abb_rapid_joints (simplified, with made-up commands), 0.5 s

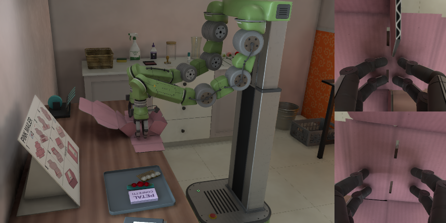R joints -14 4 56 43 45 -127 -38, 550 -80 818, 2 1 -100, -12 99 0, 71, tips 19 -44 147, 18 44 146, -18 44 147, -18 -44 147. L joints -8 10 39 58 51 -137 -32, 557 132 815, 0 2 -100, 3 100 2, 16, tips 18 19 144, 18 -12 143, -18 -12 143, -18 11 143. Torso joints 672. Base. Camera 783 1513 1475, -23 -90 -36, -97 24 2
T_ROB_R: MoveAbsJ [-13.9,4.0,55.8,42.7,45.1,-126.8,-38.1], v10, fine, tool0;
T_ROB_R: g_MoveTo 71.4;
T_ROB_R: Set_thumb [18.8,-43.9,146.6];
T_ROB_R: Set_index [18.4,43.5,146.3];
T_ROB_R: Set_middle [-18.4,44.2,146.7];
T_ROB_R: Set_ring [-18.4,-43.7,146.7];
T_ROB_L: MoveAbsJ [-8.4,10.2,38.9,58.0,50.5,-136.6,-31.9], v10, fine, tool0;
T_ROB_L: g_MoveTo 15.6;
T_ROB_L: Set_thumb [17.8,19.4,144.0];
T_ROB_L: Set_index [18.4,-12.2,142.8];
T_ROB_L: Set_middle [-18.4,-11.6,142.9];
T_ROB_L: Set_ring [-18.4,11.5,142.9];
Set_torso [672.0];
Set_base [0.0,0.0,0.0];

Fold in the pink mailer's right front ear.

T_ROB_R: MoveAbsJ [-11.9,0.5,62.8,42.0,49.1,-133.7,-33.3], v80, fine, tool0;
T_ROB_R: g_MoveTo 50.3;
T_ROB_R: Set_thumb [18.8,-31.4,146.6];
T_ROB_R: Set_index [18.4,33.4,146.9];
T_ROB_R: Set_middle [-18.4,31.7,146.7];
T_ROB_R: Set_ring [-18.4,-40.5,146.6];
T_ROB_L: MoveAbsJ [-8.3,9.6,37.6,58.6,50.1,-134.6,-32.9], v20, fine, tool0;
T_ROB_L: g_MoveTo 34.1;
T_ROB_L: Set_thumb [18.6,26.8,148.4];
T_ROB_L: Set_index [18.4,-24.8,146.8];
T_ROB_L: Set_middle [-18.4,-24.4,146.8];
T_ROB_L: Set_ring [-18.4,24.5,147.2];
Set_torso [670.7];
Set_base [-0.3,-0.1,0.0];
